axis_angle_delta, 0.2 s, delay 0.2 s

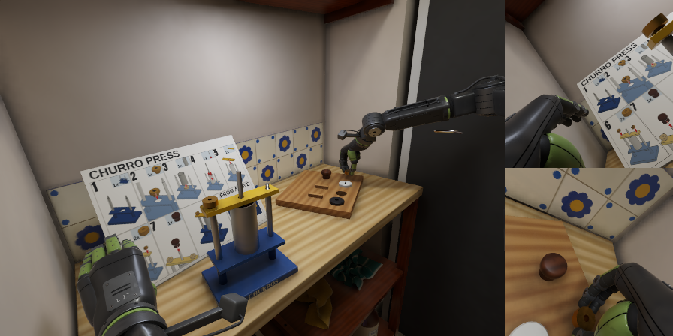R 504 -501 61, 0 0 -100, 82 -57 0, 22, tips 15 25 124, 23 62 125, 6 62 125, -10 42 57, -22 42 51. L 511 317 132, 76 -14 -64, -63 12 -77, 96, tips 15 12 123, 21 -106 124, 4 -106 125, -13 -107 122, -28 -104 102. Base. Camera 143 383 407, 68 -66 -32, -72 -69 -9

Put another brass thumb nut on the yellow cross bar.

right position: -0.5 7.2 5.3; rotation: 0.05 0.00 1.00 3.3; gripper: 0.7; thumb: 0.1 1.8 -0.5; index: -0.1 -0.7 -0.2; middle: 0.0 -0.9 -0.4; ring: 0.0 0.0 0.0; little: 0.1 -0.1 0.1
left position: 0.0 0.1 0.0; rotation: -1.00 -0.02 0.01 0.1; middle: 0.0 0.0 0.0
base: 0.0 0.0 0.0
